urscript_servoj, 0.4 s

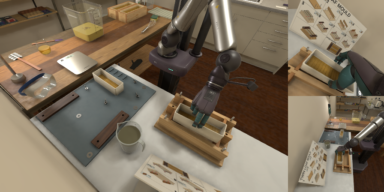R joints -74 28 -30 96 -24 35 65, 457 374 151, 1 1 -100, 100 3 1, 59, tips 14 8 125, 24 82 125, 6 82 126, -10 43 56, -22 42 51. Torso joints 662. Base. Camera 848 344 625, -55 -35 -76, -59 81 5
servoj([-1.2924, 0.4814, -0.5188, 1.6710, -0.4196, 0.6195, 1.1391])
rq_move(98)
set_thumb([0.014, 0.008, 0.125])
set_index([0.024, 0.082, 0.125])
set_middle([0.006, 0.082, 0.126])
set_ring([-0.010, 0.043, 0.056])
set_little([-0.022, 0.042, 0.051])
set_torso([0.662])
set_base([0.000, 0.000, 0.0000])

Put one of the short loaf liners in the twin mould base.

servoj([-1.2929, 0.4970, -0.5217, 1.6831, -0.4220, 0.5939, 1.1524])
rq_move(138)
set_thumb([0.015, 0.019, 0.124])
set_index([0.025, 0.077, 0.125])
set_middle([0.006, 0.077, 0.125])
